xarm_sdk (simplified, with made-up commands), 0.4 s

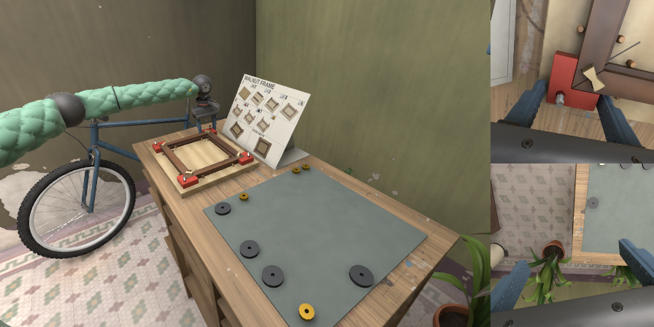R 678 -418 483, 0 0 -100, 0 100 0, 110. L 960 481 44, 0 0 -100, -96 28 0, 64. Base. Camera 284 -330 519, 64 55 -54, 64 -77 -3
right.set_servo_cartesian([677.8, -418.0, 482.9, 180.0, -0.1, -180.0])
right.set_gripper_position(850)
left.set_servo_cartesian([959.8, 481.4, 43.7, 179.8, 0.1, -106.0])
left.set_gripper_position(494)
base.move(0.0, 0.0, 0.0)

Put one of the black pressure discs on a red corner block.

right.set_servo_cartesian([677.7, -418.0, 483.0, 180.0, -0.1, -180.0])
left.set_servo_cartesian([953.0, 472.1, 80.8, 179.9, 0.1, -106.0])
base.move(0.1, 0.0, 0.0)
